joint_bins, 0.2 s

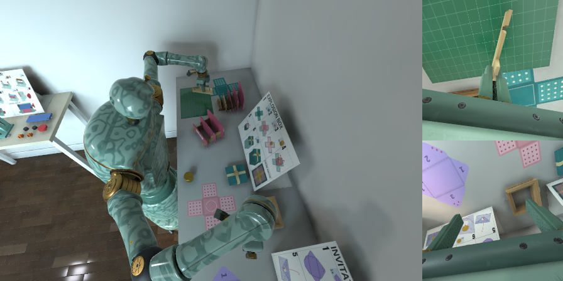R joints 133 51 -94 78 -133 144 152, 554 -364 1080, 0 0 -100, 0 100 0, 110. L joints 93 109 -85 114 122 -100 22, 328 550 854, 0 0 -100, 23 97 0, 3. Torso joints 203. Base. Camera 493 -461 1727, -9 56 -82, 100 5 -7

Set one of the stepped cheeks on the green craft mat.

128 128 128 128 128 128 128 255 128 140 121 124 123 137 154 1 128 128 128 128
